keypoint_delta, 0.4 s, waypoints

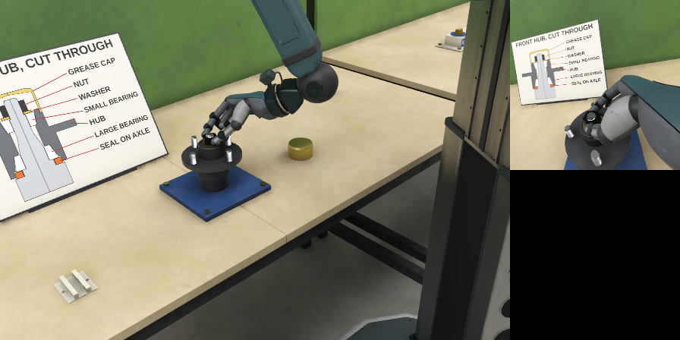R -108 471 959, -71 59 -37, -46 0 89, 9, tips 10 33 122, 16 68 126, 7 45 63. Base. Camera 599, -2 50 87, 100 5 0

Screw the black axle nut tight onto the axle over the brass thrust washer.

R519527502463450510473450496t516532485i506462482m500499500 B500500500
